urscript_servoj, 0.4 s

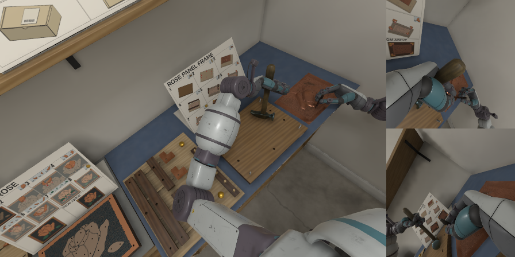R joints 13 34 1 99 123 -45 1, 605 -248 887, 6 100 0, 100 -6 -1, 4, tips 21 45 153, 29 70 155, 6 70 154. L joints 54 30 -36 106 79 -67 71, 640 -58 995, -43 -86 -29, -81 22 54, 0, tips 19 -50 151, 31 -65 155, 4 -67 155. Torso joints 491. Base. Camera 186 352 1607, 54 1 -84, -24 -96 -16
servoj([0.2345, 0.5893, 0.0105, 1.7297, 2.1489, -0.7898, 0.0089]) # right
rq_move(246) # right
set_thumb([0.021, 0.045, 0.153]) # right
set_index([0.029, 0.070, 0.155]) # right
set_middle([0.006, 0.070, 0.154]) # right
servoj([0.9480, 0.5237, -0.6259, 1.8552, 1.3733, -1.1636, 1.2399]) # left
rq_move(255) # left
set_thumb([0.019, -0.050, 0.151]) # left
set_index([0.031, -0.065, 0.155]) # left
set_middle([0.004, -0.067, 0.155]) # left
set_torso([0.491])
set_base([0.000, 0.000, 0.0000])

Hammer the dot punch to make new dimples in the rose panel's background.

servoj([0.2341, 0.5895, 0.0107, 1.7306, 2.1489, -0.7894, 0.0091]) # right
rq_move(255) # right
set_thumb([0.022, 0.060, 0.148]) # right
set_index([0.029, 0.061, 0.152]) # right
set_middle([0.007, 0.063, 0.152]) # right
servoj([0.8447, 0.5785, -0.5902, 1.9785, 1.2880, -1.0174, 1.0809]) # left
set_thumb([0.022, -0.073, 0.140]) # left
set_index([0.030, -0.049, 0.147]) # left
set_middle([0.006, -0.058, 0.150]) # left
set_base([0.000, 0.000, -0.0003])
